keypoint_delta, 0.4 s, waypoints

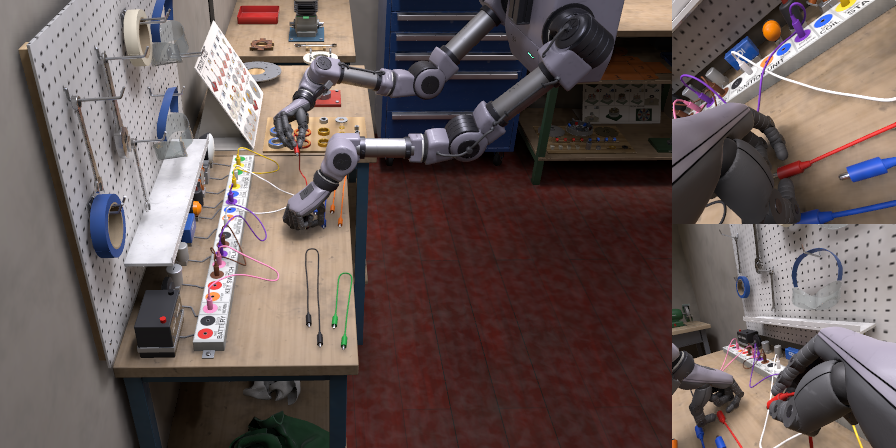R -105 862 1656, 18 66 -73, -83 -30 -47, 3, tips 15 36 124, 21 55 125, 5 54 125, -12 43 56, -28 40 51. L -72 1001 1456, 9 100 0, 97 -8 23, 10, tips 15 -29 108, 22 -64 110, 5 -44 74, -11 -40 66, -27 -38 59. Base. Camera 1000, 0 56 83, 100 0 0

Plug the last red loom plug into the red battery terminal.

R500500500497499498504501503t502517494i499490496m500493496r500500500l500500500 L501502501496500499505499501t500496500i500504500m500500500r500500500l500500499 B500500500
